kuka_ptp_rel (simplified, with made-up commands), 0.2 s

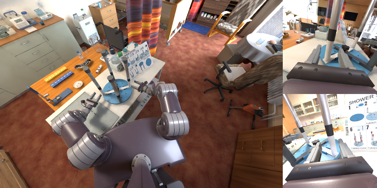R joints 11 88 38 37 -58 -80 -164, 593 -102 128, 70 71 -1, 71 -70 -3, 56. L joints 34 93 42 19 -72 -82 -156, 570 274 121, 80 -60 0, -60 -80 -1, 56. Torso joints 873. Base. Camera 9 -18 932, 48 -14 -87, -27 -96 0

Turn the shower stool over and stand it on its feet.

R: PTP_REL {A1 -0.16, A2 4.28, A3 -2.94, A4 -3.25, A5 -1.02, A6 0.26, A7 1.21}
